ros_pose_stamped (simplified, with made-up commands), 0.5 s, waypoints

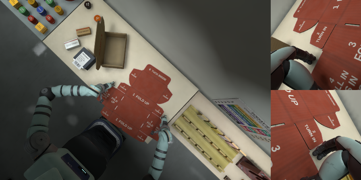R 619 -219 798, -15 -8 -98, 87 46 -17, 50, tips 13 8 104, 18 70 106, 3 71 105. L 521 235 800, -17 3 -99, -98 14 17, 81, tips 13 10 103, 18 -89 104, 3 -90 105. Base. Camera 589 11 2084, 5 6 -100, 70 -71 0
right_pose: {position: {x: 0.6192, y: -0.2190, z: 0.7977}, orientation: {x: -0.513, y: -0.854, z: 0.075, w: 0.043}}
right_gripper: {position: 0.0500}
right_thumb: {thumb_x: 0.0126, thumb_y: 0.0081, thumb_z: 0.1045}
right_index: {index_x: 0.0179, index_y: 0.0703, index_z: 0.1056}
right_middle: {middle_x: 0.0034, middle_y: 0.0711, middle_z: 0.1049}
left_pose: {position: {x: 0.5206, y: 0.2347, z: 0.8002}, orientation: {x: 0.653, y: -0.752, z: -0.066, w: 0.055}}
left_gripper: {position: 0.0806}
left_thumb: {thumb_x: 0.0127, thumb_y: 0.0104, thumb_z: 0.1033}
left_index: {index_x: 0.0178, index_y: -0.0891, index_z: 0.1042}
left_middle: {middle_x: 0.0029, middle_y: -0.0898, middle_z: 0.1049}
base: {forward: 0.0000, left: 0.0000, turn_left: 0.000}

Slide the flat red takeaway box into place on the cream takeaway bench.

right_pose: {position: {x: 0.6032, y: -0.2219, z: 0.7988}, orientation: {x: -0.518, y: -0.851, z: 0.075, w: 0.044}}
right_thumb: {thumb_x: 0.0122, thumb_y: 0.0076, thumb_z: 0.1045}
right_middle: {middle_x: 0.0035, middle_y: 0.0704, middle_z: 0.1053}
left_pose: {position: {x: 0.5119, y: 0.2330, z: 0.7996}, orientation: {x: 0.647, y: -0.758, z: -0.067, w: 0.057}}
left_thumb: {thumb_x: 0.0128, thumb_y: 0.0103, thumb_z: 0.1033}
left_index: {index_x: 0.0178, index_y: -0.0890, index_z: 0.1043}
left_middle: {middle_x: 0.0032, middle_y: -0.0899, middle_z: 0.1052}
base: {forward: 0.0000, left: 0.0001, turn_left: 0.000}
